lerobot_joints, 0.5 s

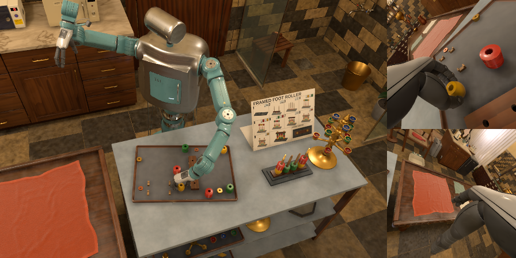R joints 122 58 -54 93 84 -115 31, 445 -363 1315, 0 0 -100, 100 0 0, 96, tips 15 -12 123, 21 106 124, 4 106 125. L joints 75 39 -75 48 111 -59 -66, 615 297 839, 0 0 -100, -48 88 0, 31, tips 15 -22 124, 24 -69 125, 6 -69 125. Torso joints 291. Base. Camera 1449 569 2281, -64 -18 -75, -35 94 7
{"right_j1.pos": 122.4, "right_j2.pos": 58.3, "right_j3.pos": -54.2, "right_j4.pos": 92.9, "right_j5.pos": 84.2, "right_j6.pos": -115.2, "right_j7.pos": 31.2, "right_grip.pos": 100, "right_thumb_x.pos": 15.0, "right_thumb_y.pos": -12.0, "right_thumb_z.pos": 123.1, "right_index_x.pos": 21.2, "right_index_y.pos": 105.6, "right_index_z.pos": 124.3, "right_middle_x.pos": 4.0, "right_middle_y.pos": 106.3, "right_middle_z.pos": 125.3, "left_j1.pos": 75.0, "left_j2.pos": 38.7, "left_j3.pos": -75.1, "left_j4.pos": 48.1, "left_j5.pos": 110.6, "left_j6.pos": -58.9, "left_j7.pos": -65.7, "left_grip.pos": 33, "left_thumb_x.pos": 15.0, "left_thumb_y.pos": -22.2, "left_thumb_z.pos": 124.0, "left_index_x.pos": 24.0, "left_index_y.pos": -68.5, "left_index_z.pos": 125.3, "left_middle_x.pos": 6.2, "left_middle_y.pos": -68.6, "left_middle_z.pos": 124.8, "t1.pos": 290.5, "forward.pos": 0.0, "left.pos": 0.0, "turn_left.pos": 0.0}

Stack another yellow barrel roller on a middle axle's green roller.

{"right_j1.pos": 122.4, "right_j2.pos": 58.4, "right_j3.pos": -54.2, "right_j4.pos": 92.9, "right_j5.pos": 84.1, "right_j6.pos": -115.1, "right_j7.pos": 31.2, "right_grip.pos": 100, "right_thumb_x.pos": 15.0, "right_thumb_y.pos": -12.0, "right_thumb_z.pos": 123.1, "right_index_x.pos": 21.2, "right_index_y.pos": 105.6, "right_index_z.pos": 124.3, "right_middle_x.pos": 4.0, "right_middle_y.pos": 106.3, "right_middle_z.pos": 125.3, "left_j1.pos": 79.3, "left_j2.pos": 58.4, "left_j3.pos": -77.5, "left_j4.pos": 73.0, "left_j5.pos": 106.5, "left_j6.pos": -54.8, "left_j7.pos": -43.8, "left_grip.pos": 17, "left_thumb_x.pos": 17.0, "left_thumb_y.pos": -40.3, "left_thumb_z.pos": 119.6, "left_index_x.pos": 22.3, "left_index_y.pos": -58.0, "left_index_z.pos": 122.8, "left_middle_x.pos": 6.2, "left_middle_y.pos": -61.6, "left_middle_z.pos": 122.8, "t1.pos": 290.8, "forward.pos": 0.0, "left.pos": 0.0, "turn_left.pos": 0.0}
